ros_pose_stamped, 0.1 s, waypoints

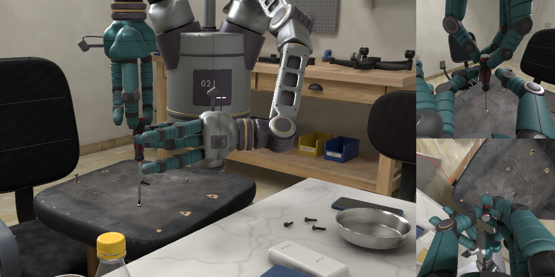R 839 -261 207, 1 1 -100, -100 -3 -1, 17, tips 0 -23 231, 37 -1 229, 0 23 234, -37 16 233. L 838 -233 155, 0 -100 -1, -100 0 0, 44, tips 0 41 231, 37 -163 208, 0 -31 233, -37 -161 209. Camera 2074 -178 461, -97 8 -25, 8 100 1
right_pose: {position: {x: 0.8395, y: -0.2611, z: 0.2067}, orientation: {x: -0.717, y: 0.697, z: 0.001, w: 0.009}}
right_gripper: {position: 0.0169}
right_thumb: {thumb_x: 0.0000, thumb_y: -0.0226, thumb_z: 0.2314}
right_index: {index_x: 0.0368, index_y: -0.0011, index_z: 0.2287}
right_middle: {middle_x: 0.0000, middle_y: 0.0226, middle_z: 0.2337}
right_ring: {ring_x: -0.0368, ring_y: 0.0160, ring_z: 0.2335}
left_pose: {position: {x: 0.8378, y: -0.2334, z: 0.1546}, orientation: {x: 0.502, y: -0.503, z: 0.497, w: 0.499}}
left_gripper: {position: 0.0438}
left_thumb: {thumb_x: 0.0000, thumb_y: 0.0412, thumb_z: 0.2306}
left_index: {index_x: 0.0368, index_y: -0.1626, index_z: 0.2078}
left_middle: {middle_x: 0.0000, middle_y: -0.0309, middle_z: 0.2327}
left_ring: {ring_x: -0.0368, ring_y: -0.1608, ring_z: 0.2091}

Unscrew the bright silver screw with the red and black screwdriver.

right_pose: {position: {x: 0.8384, y: -0.2618, z: 0.2016}, orientation: {x: -0.719, y: 0.695, z: 0.001, w: 0.005}}
right_gripper: {position: 0.0020}
right_thumb: {thumb_x: 0.0000, thumb_y: -0.0016, thumb_z: 0.2228}
right_index: {index_x: 0.0369, index_y: -0.0015, index_z: 0.2285}
right_middle: {middle_x: 0.0000, middle_y: 0.0038, middle_z: 0.2262}
right_ring: {ring_x: -0.0369, ring_y: 0.0001, ring_z: 0.2273}
left_pose: {position: {x: 0.8382, y: -0.2339, z: 0.1541}, orientation: {x: 0.500, y: -0.505, z: 0.500, w: 0.495}}
left_gripper: {position: 0.0463}
left_thumb: {thumb_x: 0.0000, thumb_y: 0.0395, thumb_z: 0.2322}
left_index: {index_x: 0.0369, index_y: -0.1646, index_z: 0.2061}
left_middle: {middle_x: 0.0000, middle_y: -0.0352, middle_z: 0.2347}
left_ring: {ring_x: -0.0369, ring_y: -0.1644, ring_z: 0.2063}
